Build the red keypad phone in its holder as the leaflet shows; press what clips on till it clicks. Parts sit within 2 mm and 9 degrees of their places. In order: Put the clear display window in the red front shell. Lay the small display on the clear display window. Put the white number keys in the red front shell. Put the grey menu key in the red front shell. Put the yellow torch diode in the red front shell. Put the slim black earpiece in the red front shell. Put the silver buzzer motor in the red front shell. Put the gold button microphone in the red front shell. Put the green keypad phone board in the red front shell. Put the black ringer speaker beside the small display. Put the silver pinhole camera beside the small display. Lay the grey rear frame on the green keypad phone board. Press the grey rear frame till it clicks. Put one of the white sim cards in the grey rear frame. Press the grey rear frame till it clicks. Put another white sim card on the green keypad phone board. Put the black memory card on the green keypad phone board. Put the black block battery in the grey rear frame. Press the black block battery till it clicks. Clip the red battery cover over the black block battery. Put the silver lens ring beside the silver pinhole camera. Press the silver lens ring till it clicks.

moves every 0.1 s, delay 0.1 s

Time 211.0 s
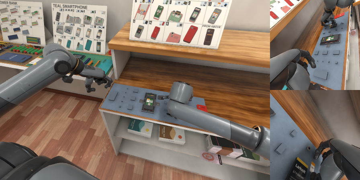C546 R564627348535593493536493593018t517522608i526571609m506544574r487540566e602579262 L457602348499600499414499448025t517482608i527425609m506456575r487460567e382575271

R500496500
R500495500500496501500t500505499i500495500
R500496500499489502500t500503499i500498500m500500499r500500499
R500499500498484503500m500501500r500500501
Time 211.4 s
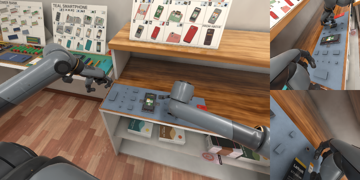C546 R564625348534594495529494595014t517525607i526567609m506544575r487540566e604578260 L457602348499600499414499448025t517482608i527425609m506456575r487460567e382575271

R500499500497483504500t500499500i500499500m500501500r500500501
R500499500497483504500t500500499i500498500m500500499r500500499
R500500500498483504500t500502500m500499500r500501500
R500500500498483505500t500502500i500498500m500499499r500500499e512490489
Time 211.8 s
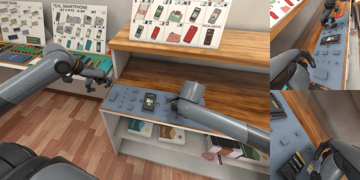C546 R564625348530595500504499600013t517525607i526566609m506544574r487540566e609575255 L457602348499600499414499448025t517482608i527425609m506456575r487460567e382575271

R501499501497483505500t500501501i500499500m500500501r500500501
R500499501497483504500i500499500
R500499501498483504500t500501500i500498500m500500498r500500498
R500499501498483504500i500500501m500500501r500500501
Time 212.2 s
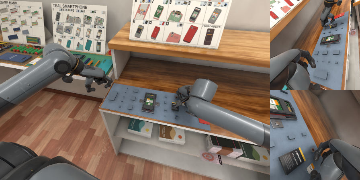C546 R564625349524597503478502598011t517527608i526565609m506544574r487540566e613571251 L457602348499600499414499448025t517482608i527425609m506456575r487460567e382575271

R501500500497483504500i500501500m500500501r500500501
R501500501497483504500r500500501
R500500501497482504500
R501500501497483504500
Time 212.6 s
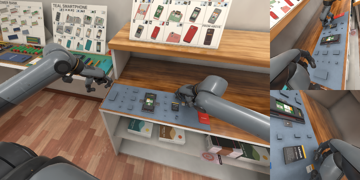C546 R563625349518598504453505588010t517528607i526566609m506544575r487540567e615568250 L457602348499600499414499448025t517482608i527425609m506456575r487460567e382575271

R501499501498483504500
R500499501498483504500
R500500501497483504500
R500500501497483504500
